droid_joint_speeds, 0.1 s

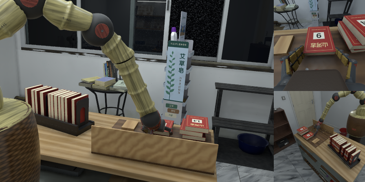R joints 55 49 51 52 109 41 -148, 606 -533 40, 82 -9 -57, -12 -99 0, 112. Torso joints 404. Base. Camera -595 -602 588, 95 15 -27, 17 -98 5

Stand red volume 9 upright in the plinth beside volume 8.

[-0.05, -0.09, -0.06, 0.09, -0.12, -0.20, 0.13, 0.22, 0.000, 0.000, 0.000, 0.00]
